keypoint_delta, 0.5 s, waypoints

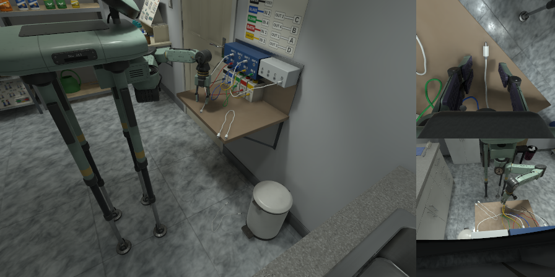R -19 618 1126, -2 100 -6, -97 0 24, 48. Base. Camera 1495, 2 63 78, 100 -2 0

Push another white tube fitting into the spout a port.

R500513500475500504522500491
